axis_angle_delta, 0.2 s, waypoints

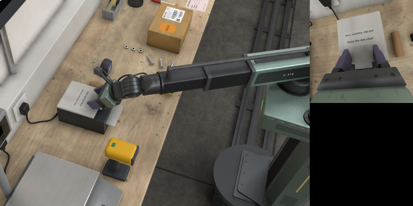R 764 375 1021, 74 1 -67, 1 -100 0, 57. Camera 374 1249 2213, 12 -61 -78, -95 -30 10

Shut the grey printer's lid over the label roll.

position: -0.2 0.0 0.5; rotation: 0.05 -1.00 0.01 2.4; gripper: 6.3
